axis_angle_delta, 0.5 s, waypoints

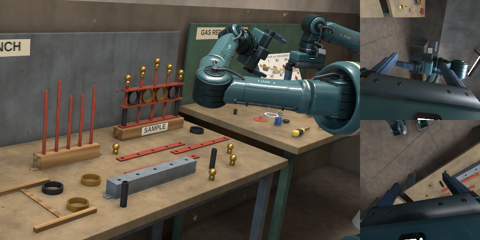R 414 42 379, 0 0 -100, 0 100 0, 110. L 445 156 473, 26 -92 -30, -12 -34 93, 110. Base. Camera -830 1082 700, 86 -43 -29, -41 -90 12

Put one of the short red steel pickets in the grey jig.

right position: 0.0 0.0 0.0
left position: 2.5 0.9 -7.7; rotation: 0.98 -0.07 -0.20 36.0
